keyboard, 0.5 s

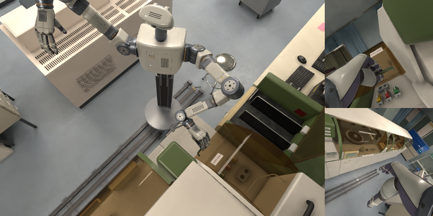R -460 652 617, 0 100 0, -17 0 -99, 96, tips 15 -12 123, 21 106 124, 4 106 125, -13 107 122, -28 104 102. L 224 1122 248, 38 70 -61, -51 70 50, 0, tips 16 -40 124, 21 -56 125, 4 -52 125, -12 -53 122, -28 -57 109. Base. Camera 2374, -1 91 41, 100 1 0

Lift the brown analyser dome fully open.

L> a1 r111 i2 j3 middle 0 -1 2
